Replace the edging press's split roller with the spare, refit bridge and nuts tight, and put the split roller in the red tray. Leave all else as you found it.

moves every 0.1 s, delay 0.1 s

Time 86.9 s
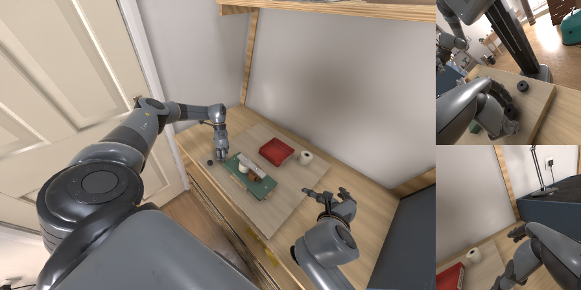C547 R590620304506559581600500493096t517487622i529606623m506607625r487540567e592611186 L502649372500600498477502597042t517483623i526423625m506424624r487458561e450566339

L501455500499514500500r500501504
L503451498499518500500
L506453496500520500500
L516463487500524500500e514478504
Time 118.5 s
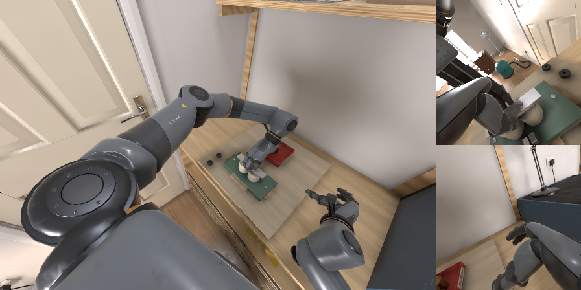C547 R590620303504559581600501495085t517496624i528597625m506597624r487540567e586614183 L538631343498600498579503561027t517476623i525432625m506432625r486457556e483556337

L488467510501479499500i501492500m500492500r500503506
L475479520500475500500r500502507
L464493529500475500500r500501506
L459500533500475500500r500500504
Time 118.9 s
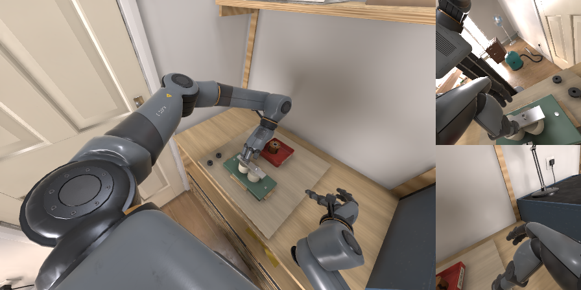C547 R590620303504559581600501495085t517496624i528597625m506597624r487540567e586614183 L532620348500600500560500580042t516483623i526424625m506424625r487460562e472550341

L458500533499475500500r500500503
L458500532499475501500
L460502531500475501500
L466513527501475500500
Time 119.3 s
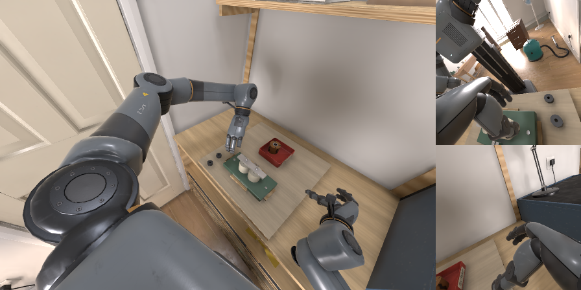C547 R590620303504559581600501495085t517496624i528597625m506597624r487540567e586614182 L514619362500600499525501597044t516483623i526423625m506423625r487460566e455551341

R500500499 L473525521501476500500
L484535512500480500500
R501500500 L494539505500484500500
L500534500501489500500
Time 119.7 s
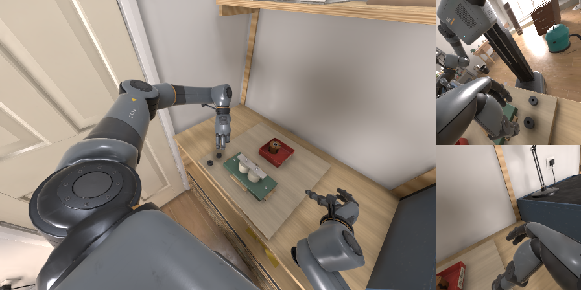C547 R590620303504559581600500495085t517496624i528597625m506597624r487540567e586614182 L503629372500600499490501600044t516483623i526423625m506423625r487460567e446556340

L501524500501493500500
L500512500500496500500
hold
hold
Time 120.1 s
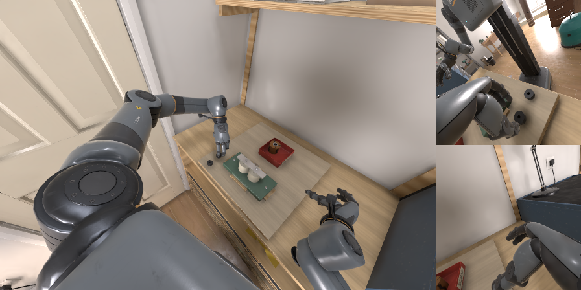C547 R590620303504559581600501495085t517496624i528597625m506597624r487540567e586614182 L502640372500600499478501597044t516483623i526423625m506423625r487460567e446561340

hold
L500500500
hold
L500500500
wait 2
L500508500t500499500i500502500m500501500
L500516500t501492499i500505499m500504499r500500499
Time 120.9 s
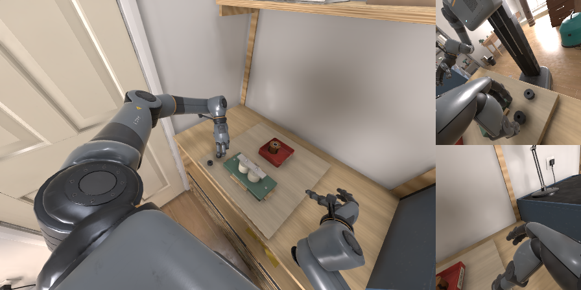C547 R590620303504559581600501495085t517496624i528597625m506597624r487540567e586614182 L502640372500600499478500597044t516483623i526423625m506423625r487460567e446561340

L500518500t500498500i500503500m500502500r500500501
L500517500t500494499i500504499m500503499r500500499
L500515500501500500500t501487498i499507499m500507499r500500497
L499513499t500501500i500499500m500500501r500500501
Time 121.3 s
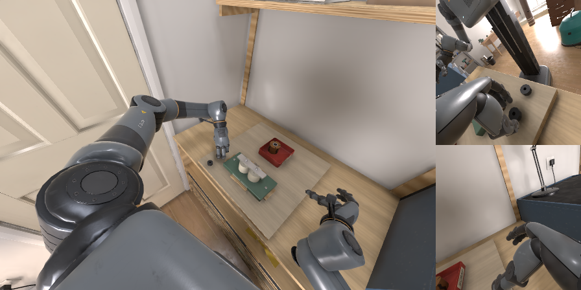C547 R590620303504559581600501495085t517496624i528597625m506597624r487540567e586614182 L502647372500600499478501597036t517479623i526427625m506426624r487460567e448565339

L499508499t500505501m500498501r500500501
Lt500508502r500500502
hold
Lt500501500
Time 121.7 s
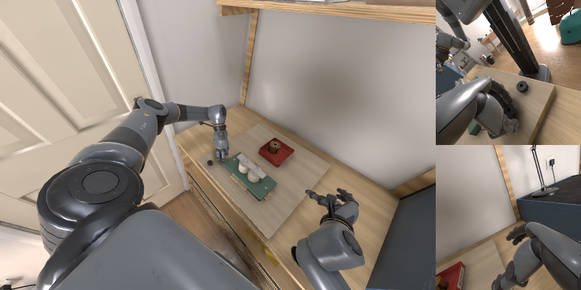C547 R590620303504559581600501495085t517496624i528597625m506597624r487540567e586614182 L502651372500600500478500597036t517479623i526427624m506427625r487460567e449567339

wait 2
Lt500494500i500504500m500505500
Lt500495500
Lt500495500i500505500m500505500
Lt500496500i500505500m500505500
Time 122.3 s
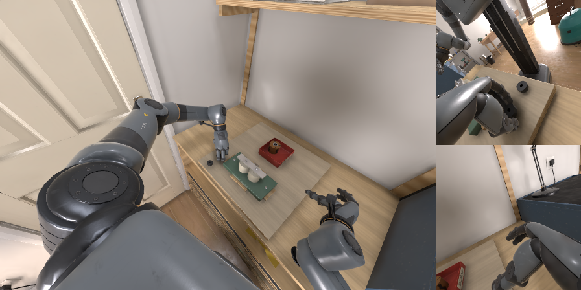C547 R590620303504559581600501495085t517496624i528597625m506597624r487540567e586614182 L502651372500600500478500597029t517476624i526430625m506431625r487460567e449567339

Lt500496500i500504500m500505500
Lt500496500i500505500m500505500
Lt500501500i500499500m500506500
Lt500492498i500504499m500504498r500500499
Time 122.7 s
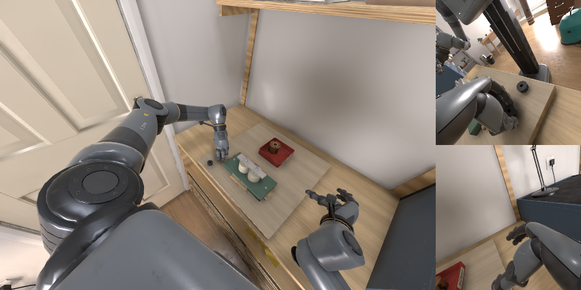C547 R590620303504559581600501495085t517496624i528597625m506597624r487540567e586614182 L502651372500600500478500597023t517474624i525433625m506436625r487460567e449567339

Lt501482495i499508498m500506497r500500497
Lt501481495
L500493500t502484495m500506497r500500497
L500482500500499500500t502484496i499509498m500508497r500500497e494487502
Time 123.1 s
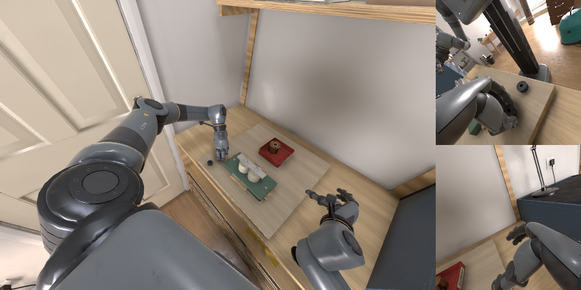C547 R590620303504559581600501495085t517496624i528597625m506597624r487540567e586614182 L502651372500600500478500597021t516472623i525434625m506436625r487460564e449567339

L501469500500496500500i499510497m500509496r500500497e489479502
L500457500500491500500t502483495r500500497
L502451499500486500500
L505450496500483500500t503480494i499511497m500509497r500499497
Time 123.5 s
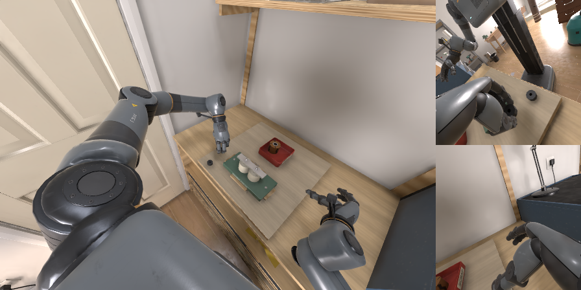C547 R590620303504559581600501495085t517496624i528597625m506597624r487540567e586614182 L502635372500600501468499595020t516472623i525434625m506437624r487460560e444559339

L516460488499479500500t503477493i499512497m500510496
R500500500 L529477478499475500500t503477492m500511496r500499498
L539491472500473500500i499512496r500499498
L542498469500472500500
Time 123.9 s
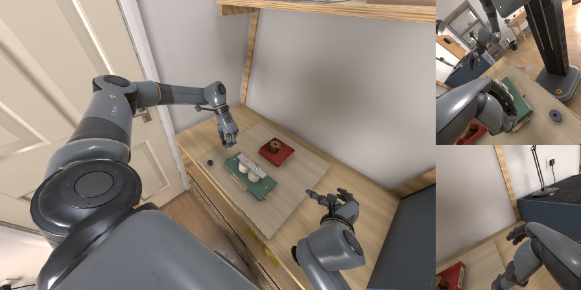C547 R590620303504559581600500495085t517496624i528597625m506597624r487540567e586614182 L511621365499600500439499579020t516471623i525434625m506437624r487459558e435550337

L543501468500472499500
L543502469500472499500
L541502469500473499500
L539502471501475500500e510487503
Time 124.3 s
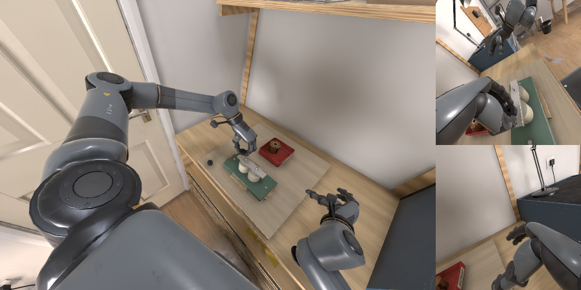C547 R590620303504559581600500495085t517496624i528597625m506597624r487540567e586614183 L530621352499600500412500547020t517471623i525434625m506436625r487458556e433548336

L533503476501479500500
L523504483500485499500
L512504490500492499500
L504503497500497499500
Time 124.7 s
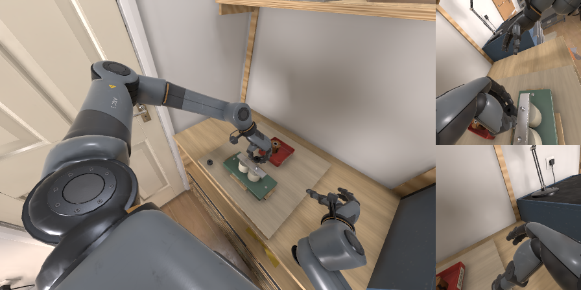C547 R590619303504559581600501495085t517496624i528597625m506597624r487540567e586614183 L541622342500600500402500522020t517471623i525434625m506436625r487458556e437543338

hold
L500500500500500500500
hold
L500500499
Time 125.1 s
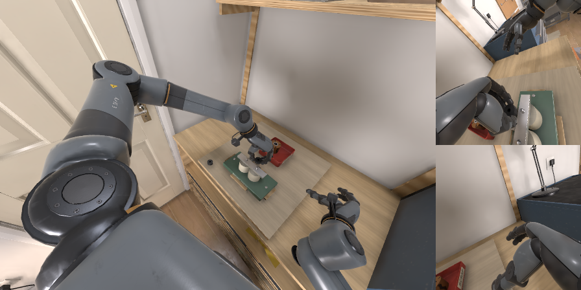C547 R590619303504559581600501495085t517496624i528597625m506597624r487540567e586614183 L543622342500600500402500520020t517471623i525434625m506436625r487458556e439543338

L499501496
L499503489
L499504488
L500505492t504478493i499513496r500499500
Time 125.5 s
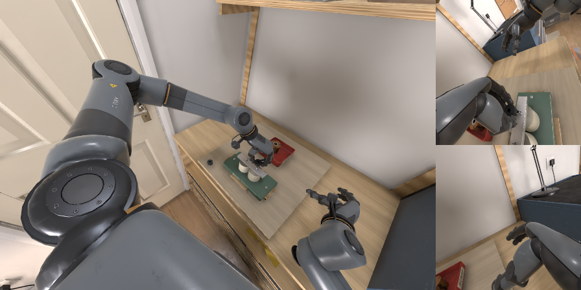C547 R590619303504559581600500495085t517496624i528597625m506597624r487540567e586614183 L542623339500600500402500520020t517471623i525434625m506436625r487458556e439542338

L500506497
L500508500
L500506501
hold
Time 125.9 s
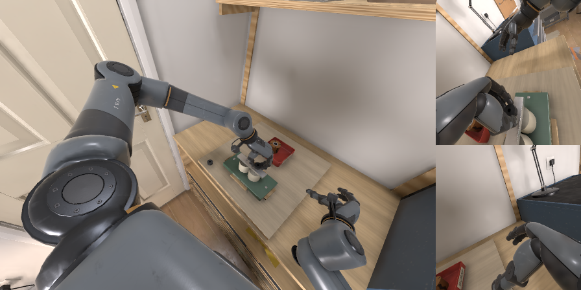C547 R590619303504559581600501495085t517496624i528597625m506597624r487540567e586614183 L542626338500600500402500520020t518472623i525434625m506437624r486457556e439543338

hold
hold
hold
L500501500
L500503500
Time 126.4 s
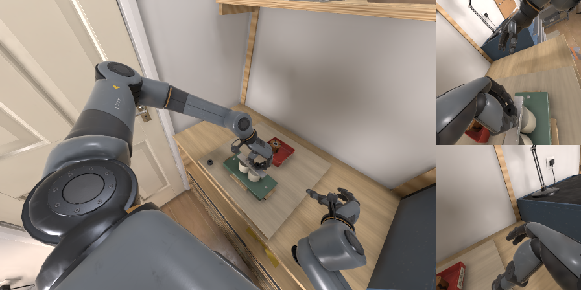C547 R590619303504559581600501495085t517496624i528597625m506597624r487540567e586614183 L542626338500600500402500520020t518472623i525434625m506437624r486457556e439543338

L500504499
L500504499500501500500
L500502500500505500500
L500501499500512500500
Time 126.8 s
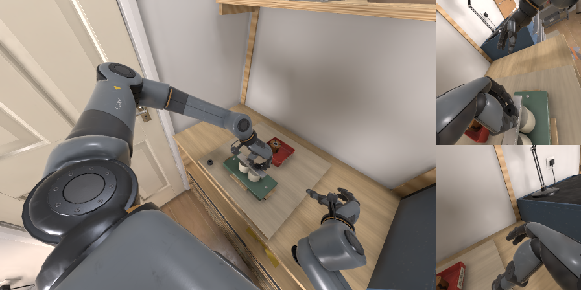C547 R590619303504559581600500495085t517496624i528597625m506597624r487540567e586614183 L542627338500600500402500521020t518472623i525434624m506438624r486457556e440544338

L501501499500528501500
L501501499500544501500
L501501499499553500500
L501501499499557500500
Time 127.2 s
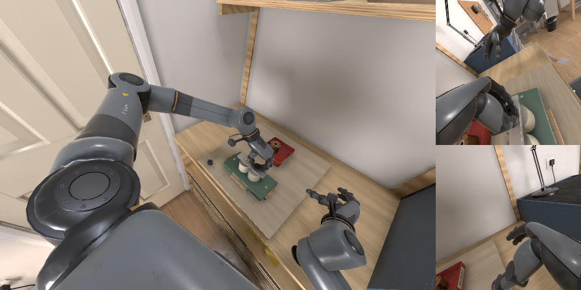C547 R590619303504559581600500495085t517496624i528597625m506597624r487540567e586614183 L542627338499600501418499557019t518472623i525434624m506438624r486457556e444551340

L501501498499559500500
L500501498500560500500
L500501498500560500500t501477492m500508496
L500501498500560501500e553494492
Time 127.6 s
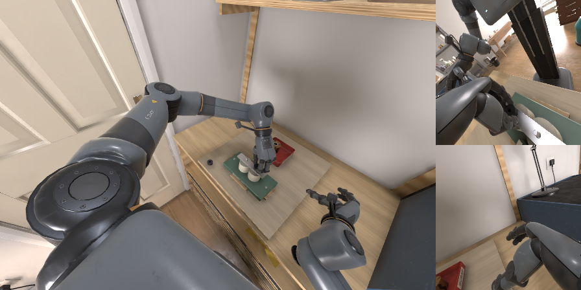C547 R590619303504559581600500495085t517496624i528597625m506597624r487540567e586614183 L542627337501600500490500600019t518472624i525434624m506438624r486457556e464557341

L500500498500560501500
L500500499501560500500
L500500499501560500500
L500500499501560501500
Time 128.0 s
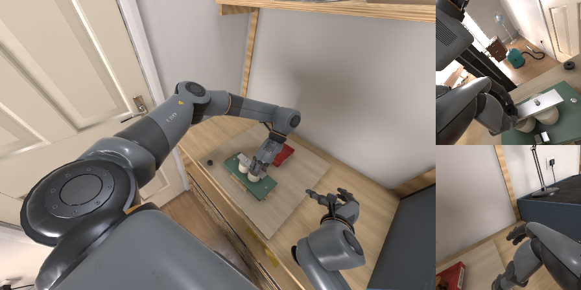C547 R590620303504559581600500495085t517496624i528597625m506597624r487540567e586614182 L542628337501600499572500570019t518472623i525434624m506438624r486457556e483554337

L500500499500560501500
L500500499500560500500
L500500499500561500500
L500500500500561500500e495470499
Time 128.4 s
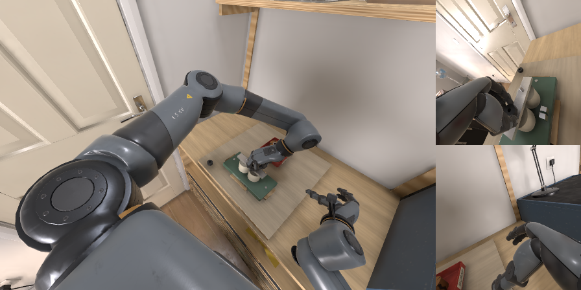C547 R590620303504559581600501495085t517496624i528597625m506597624r487540567e586614183 L542628337500600499599500488019t518471623i525434624m506437624r486457556e489546335

L500500500500560500500
L500500500500560499500
L500500501500560499500
L500500501500560500500
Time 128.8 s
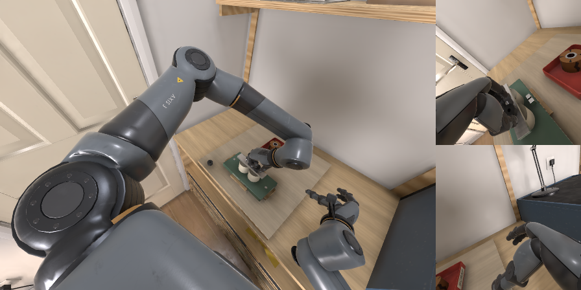C547 R590620303504559581600501495085t517496624i528597625m506597624r487540567e586614183 L542629337500600500552500415019t517471623i525434624m506437624r486457556e484534336

L500499501499559500500
L500499501499559500500
L501500500499559500500e456484499
L501499500499558500500
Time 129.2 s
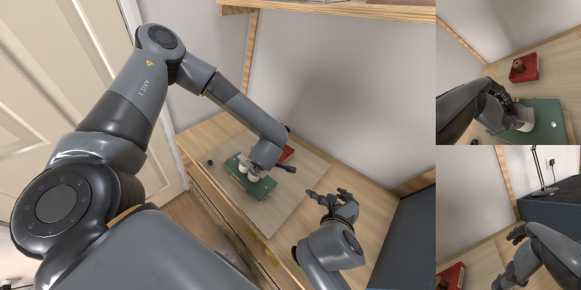C547 R590620303504559581600501495085t517496624i528597625m506597624r487540567e586614183 L542628337499600500465500406020t517472623i525434624m506437624r486457556e467526337

L501499500499542499500
L501499500500518499500
hold
hold
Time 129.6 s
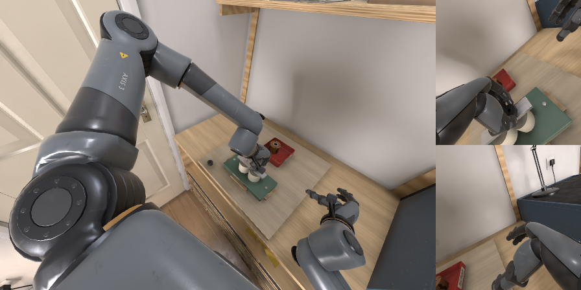C547 R590620303504559581600500495085t517496624i528597625m506597624r487540567e586614182 L542628337500600500418500442020t517471623i525434624m506437624r486457556e456522336

L502499499t501485496i499509498m500506498
L501499498t500496499i500502499m500502499
L501499498499499500500t500501500i500499500m500499500
L501499498499498500500i500498500m500499500
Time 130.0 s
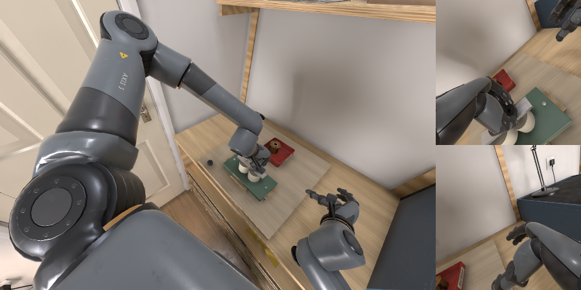C547 R590620303504559581600500495085t517496624i528597625m506597624r487540567e586614182 L542628337500600501418500442021t517472623i525434624m506437624r486457556e456522336

L501499499500495500500t501501500i500498500m500498500
L501499499500488500500t501502500i500497500m500498500
L501500499500469500500t501504500i500496500m500494500r500501502e518507503
L501501500500450501500t500504500i500498500m500493500r500502506
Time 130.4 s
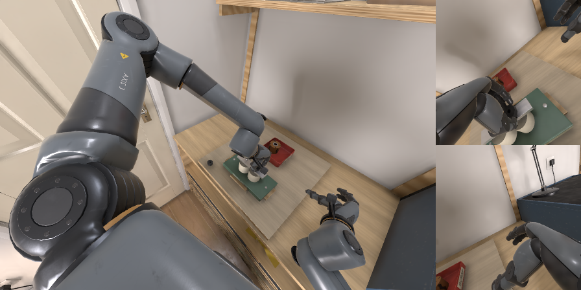C547 R590620303504559581600500495085t517496624i528597625m506597624r487540567e586614183 L542628337500600500424500435026t517475623i526431624m506434625r486457556e457523336

L501500500501442501500i500499500m500496500r500503507e545512501
L501500500501440501500t500501500r500501506
L500500500501440501500r500500504
L499501500501440501500r500500503
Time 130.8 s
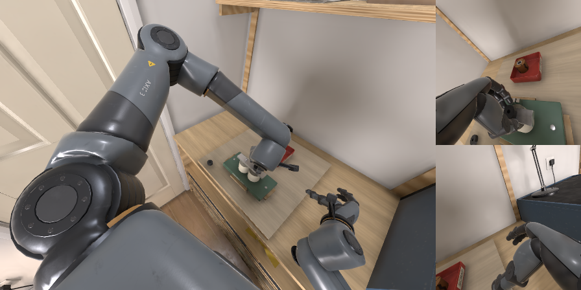C547 R590620303504559581600501495085t517496624i528597625m506597624r487540567e586614183 L542628337500600499494499400034t517479623i526429624m506428625r487460563e473528337

L499501500501440501500
L500501499501440501500
L500500499501440500500
L500500500501441500500
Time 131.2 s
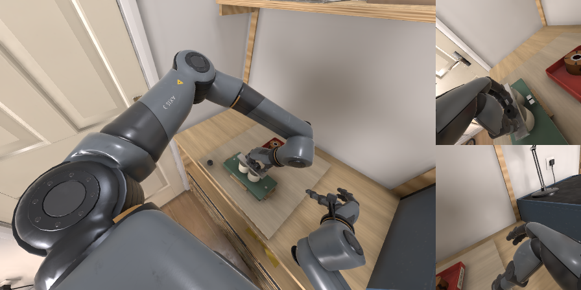C547 R590620303504559581600500495085t517496624i528597625m506597624r487540567e586614183 L542628337500600500575500433034t517479623i526429624m506428625r487460566e486539336

L499500500500441500500e507522499
L499501500500441500500
L500500501501441500500
L500500501501442500500
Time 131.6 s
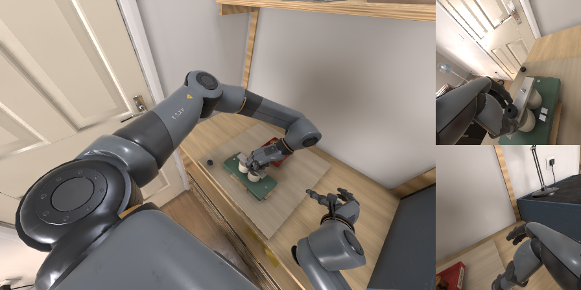C547 R590619303504559581600501495085t517496624i528597625m506597624r487540567e586614183 L542628337500600500599500517034t517479623i526429624m506428625r487460566e489549335

L499500500500442500500
L499500500500441499500
L499500501501440499500
L499500501501441500500
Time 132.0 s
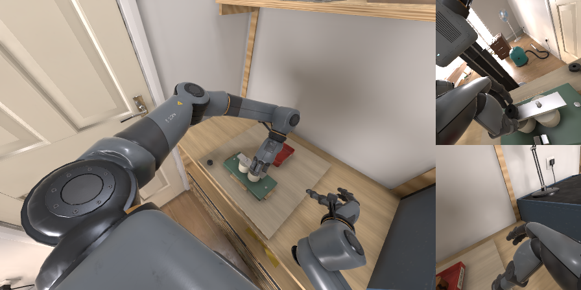C547 R590619303504559581600501495085t517496624i528597625m506597624r487540567e586614183 L542628337500600500549500587034t517479623i526429624m506428625r487460566e478556339

L499500500501441500500
L499500499501440499500
L499500499501440499500
L499500500501442499500e452484495
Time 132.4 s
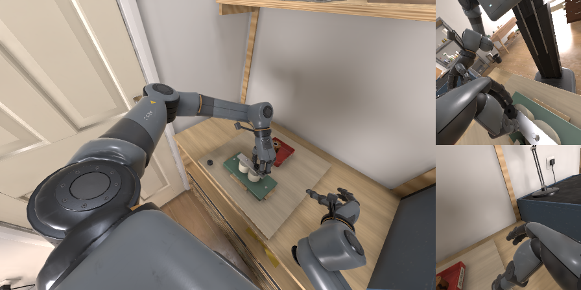C547 R590619303504559581600501495085t517496624i528597625m506597624r487540567e586614182 L542628337499600500462499592034t517479623i526429624m506428625r487460566e457557341

L500500499501445499500
L501499499501449499500
L501499498501464498500e488473496
L501498499501484498500
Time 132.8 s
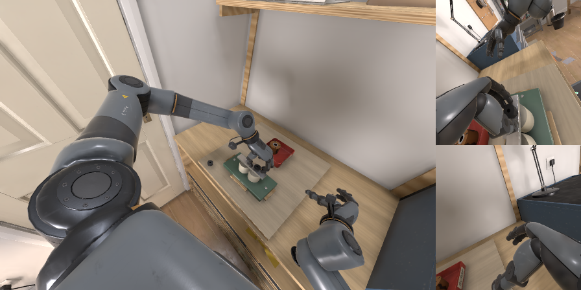C547 R590620303504559581600500495085t517496624i528597625m506597624r487540567e586614182 L542629338498600500406499534034t517479623i526429624m506428625r487460566e441550339

hold
R500500500 L499501500500500500500
Lm500501500
Lt500495500i500504500m500505500
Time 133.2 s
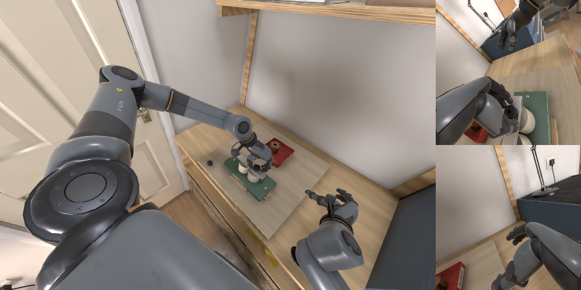C547 R590621303504559581600501495085t517496624i528597625m506597624r487540567e586614182 L542629338500600500402500520034t517479623i526429624m506428625r487460566e440545338

Lm500505500
R500500500 L500500499500501500500i500504500m500505500
Lt500501500i500504500m500505500
Li500504500m500505500
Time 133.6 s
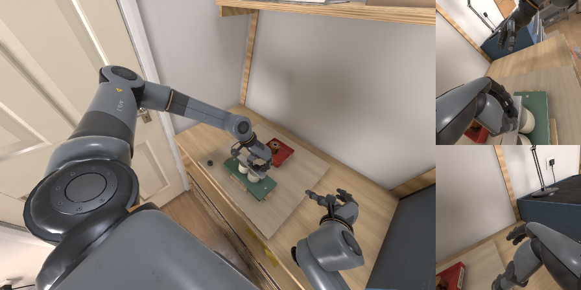C547 R590621303504559581600501495085t517496624i528597625m506597624r487540567e586614182 L542629338500600500402500521026t517475624i525432624m506433625r487460566e440546339

L500500500500501500500i500502500m500505500
L499500500500503500500t501492498i500503499m500503498
L499500500500507500500t502481495i499508497m500507496r500500498
L499500500500521501500t503472491i499513496m500512494r500500497
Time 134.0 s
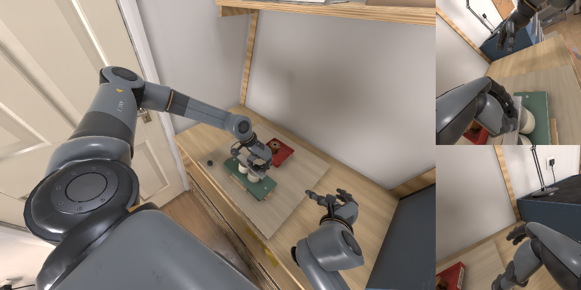C547 R590621303504559581600501495085t517496624i528597625m506597624r487540567e586614182 L542629338500600500403500523023t517476623i525435625m506437625r487460566e439546339

Re500501500 L500500500500541501500t502472491i499514496m500513494e516527504
L500500499499554500500i499515495m500514494r500500497
L500500499499558499500r500500497
L501500499499559499500i499515495
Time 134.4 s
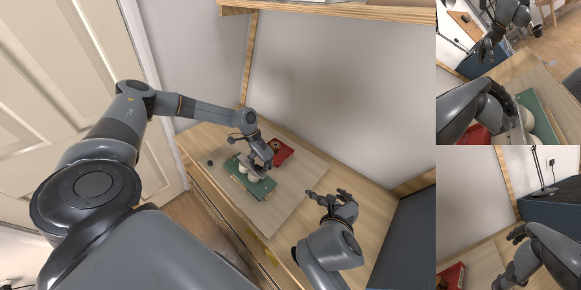C547 R590620303504559581600500495085t517496624i528597625m506597624r487540567e586614182 L542629338499600500428499569020t517472623i525435624m506437624r487460563e447555340

L501499499500560500500t503473490r500500497
L501499499500560500500
L501500499500560500500
L501499499501560500500r500499498
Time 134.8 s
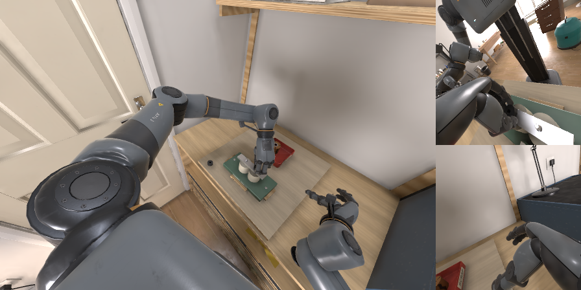C547 R590620303504559581600500495085t517496624i528597625m506597624r487540567e586614182 L542629337501600499508501600020t517472623i525435624m506437624r487460559e468559340

L501499499501560500500
L501499499501560501500
L501499499501560501500r500499499e527480492
L501499499501560500500
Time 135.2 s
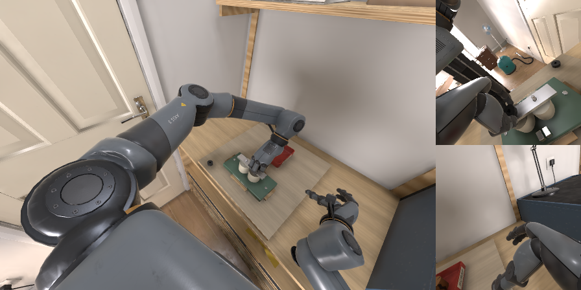C547 R590620303504559581600500495085t517496624i528597625m506597624r487540567e586614182 L542629337500600499583500556020t518472623i525435624m506437624r487459558e485555337

L501499499500560500500
L501499499500560500500
L501500499500561500500
L500499500500561499500
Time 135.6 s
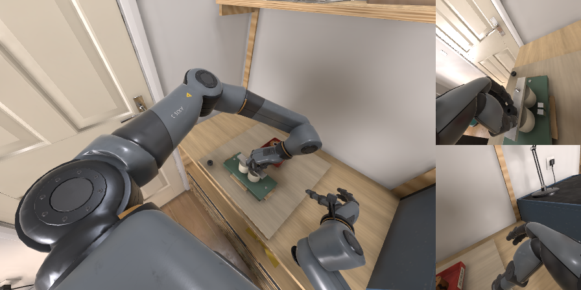C547 R590620303504559581600501495085t517496624i528597625m506597624r487540567e586614182 L542629337500600499596500471019t518472623i525434624m506437624r487458557e489545335

L500499500500560499500
L501499500500560499500
L501499500500560499500
L500499500499560500500
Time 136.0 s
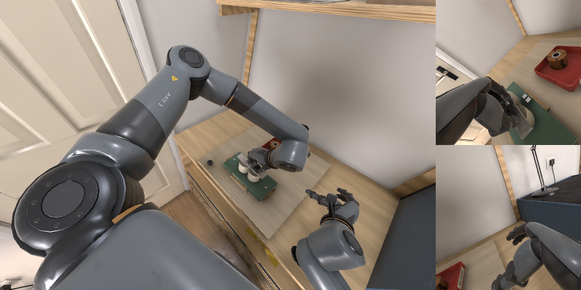C547 R590620303504559581600501495085t517496624i528597625m506597624r487540567e586614183 L542629337500600500536500407020t517472623i525434624m506437624r487458557e480534337

L500499500499559500500
L500499499499559500500
L500499499499559500500
L500499499500546499500
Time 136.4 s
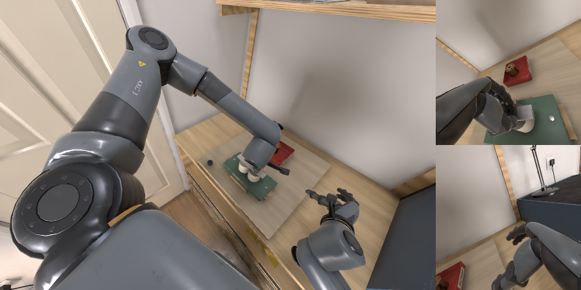C547 R590620303504559581600501495085t517496624i528597625m506597624r487540567e586614182 L542629337499600500449499414020t517472623i525435624m506437624r487458557e462527338

L500498499500522499500
hold
L501499499499500500500
hold
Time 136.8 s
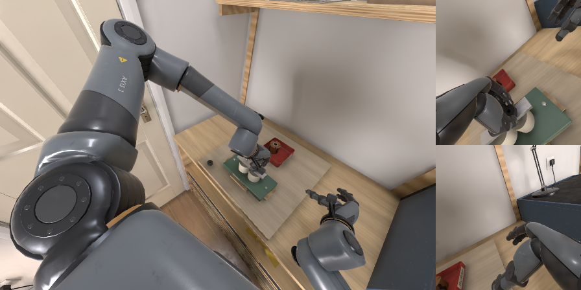C547 R590620303504559581600501495085t517496624i528597625m506597624r487540567e586614182 L542629337500600500418500442020t517472623i525435624m506437624r487458557e454525337

hold
Lt501486496i499508498m500507497
L500499499t500501500i500501500m500501500
L500499499500499500500i500499500m500499500
Lt500501500i500498500m500499500
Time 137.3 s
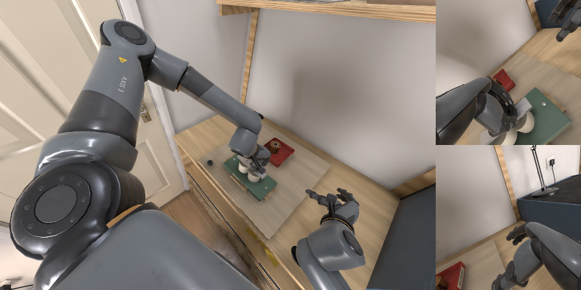C547 R590620303504559581600501495085t517496624i528597625m506597624r487540567e586614182 L542629337500600500419500442021t517473623i525434625m506436625r487458557e454525337

L500499499500495500500t500501500i500498500m500498500e503499500
L500499499500488500500t500502500i500498500m500498500e508500500
L500500499500470501500t500504500i500495500m500493499r500501504
L500501500501451501500i500497500m500493499r500501505
